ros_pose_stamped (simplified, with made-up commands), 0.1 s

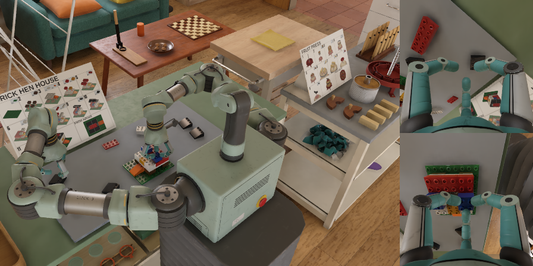R 396 -21 927, 0 -4 -100, -85 53 -2, 23, tips 0 -20 132, 16 9 132, -17 9 132. L 532 317 950, 0 0 -100, 43 90 0, 32, tips 0 24 132, 21 -12 132, -20 -12 132. Base. Camera -456 632 1965, 53 -54 -65, -68 -73 6
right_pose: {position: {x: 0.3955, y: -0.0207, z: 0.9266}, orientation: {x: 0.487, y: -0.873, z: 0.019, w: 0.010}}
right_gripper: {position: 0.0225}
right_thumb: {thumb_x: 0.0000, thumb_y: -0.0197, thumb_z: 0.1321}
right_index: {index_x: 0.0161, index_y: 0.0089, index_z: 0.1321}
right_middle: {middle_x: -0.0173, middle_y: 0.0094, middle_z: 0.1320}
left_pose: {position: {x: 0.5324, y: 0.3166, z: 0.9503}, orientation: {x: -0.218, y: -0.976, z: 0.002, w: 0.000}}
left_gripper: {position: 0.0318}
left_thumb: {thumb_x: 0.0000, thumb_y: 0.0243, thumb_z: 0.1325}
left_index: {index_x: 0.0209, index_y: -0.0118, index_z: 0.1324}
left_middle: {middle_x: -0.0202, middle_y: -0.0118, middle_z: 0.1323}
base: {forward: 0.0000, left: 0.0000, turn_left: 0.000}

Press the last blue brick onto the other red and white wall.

right_pose: {position: {x: 0.3953, y: -0.0212, z: 0.9239}, orientation: {x: 0.487, y: -0.873, z: 0.019, w: 0.010}}
right_gripper: {position: 0.0077}
right_thumb: {thumb_x: 0.0000, thumb_y: -0.0107, thumb_z: 0.1261}
right_index: {index_x: 0.0032, index_y: 0.0020, index_z: 0.1230}
right_middle: {middle_x: -0.0041, middle_y: 0.0006, middle_z: 0.1220}
left_pose: {position: {x: 0.5325, y: 0.3165, z: 0.9504}, orientation: {x: -0.218, y: -0.976, z: 0.002, w: 0.000}}
left_gripper: {position: 0.0319}
left_thumb: {thumb_x: 0.0000, thumb_y: 0.0242, thumb_z: 0.1325}
left_index: {index_x: 0.0203, index_y: -0.0121, index_z: 0.1326}
left_middle: {middle_x: -0.0203, middle_y: -0.0117, middle_z: 0.1322}
base: {forward: -0.0001, left: 0.0000, turn_left: 0.000}
